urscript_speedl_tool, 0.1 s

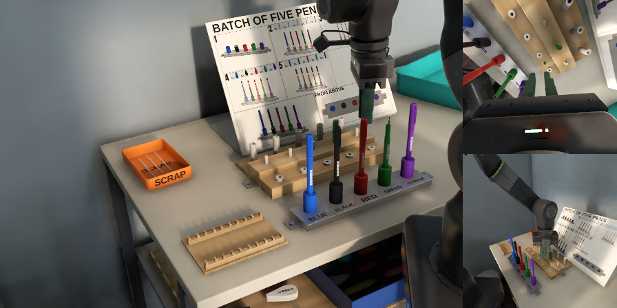R 230 434 941, 0 100 -1, 5 1 100, 18. Camera 550, -3 47 88, 100 7 0

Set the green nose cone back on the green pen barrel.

speedl(in_tool([0.003, 0.032, 0.161, -0.05, -0.04, -1.36]), a=5)
rq_move(214)
